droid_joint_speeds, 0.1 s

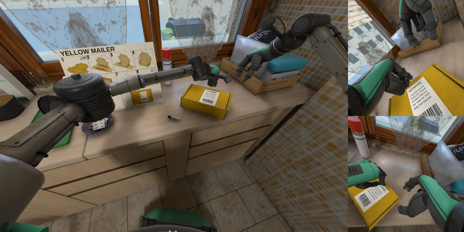R joints 76 40 -43 74 68 -81 25, 642 -237 171, -10 30 -95, 99 6 -9, 50, tips 15 14 124, 24 79 126, 6 79 126, -10 40 66, -21 40 59. L joints 90 9 -87 68 44 -40 48, 669 -126 106, 33 -19 -92, -80 46 -38, 0, tips 16 -46 119, 27 -53 126, 5 -48 123, -10 -41 58, -22 -41 52. Torso joints 265. Base. Head 6 40. Camera 130 8 420, 69 8 -72, 11 -99 -1

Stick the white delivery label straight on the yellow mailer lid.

[0.01, -0.02, 0.00, -0.05, 0.00, 0.01, -0.03, 0.48, 0.000, 0.000, 0.000, 0.000, 0.000, 0.000, 0.000, 0.000, 0.000, 0.000, 0.000, 0.000, 0.000, 0.000, 0.000, 0.15, 0.68, 0.08, 0.66, 0.40, 0.04, -0.35, 0.51, 0.004, 0.047, 0.002, -0.006, -0.048, -0.003, 0.003, -0.042, -0.003, 0.000, 0.007, 0.024, 0.000, 0.000, 0.000, 0.000, 0.000, 0.000, 0.00, 0.00, 0.00]
